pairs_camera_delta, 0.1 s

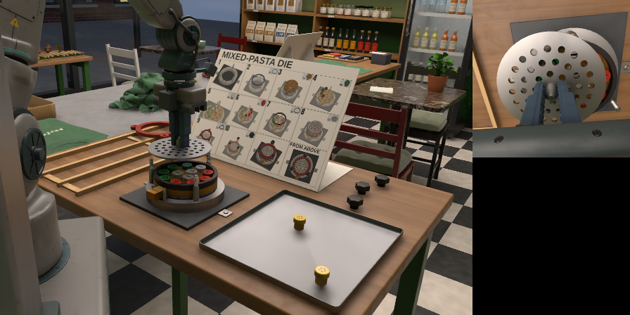R -121 -37 960, -3 93 37, 79 25 -56, 15. Base. Camera 437, 3 -93 -36

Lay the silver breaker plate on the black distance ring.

position x=+13 y=+13 z=-28 rotation rx=-0.3 ry=+0.1 rz=-0.1 grip=-15 | base forward=+0 left=+0 turn_left=+0.0
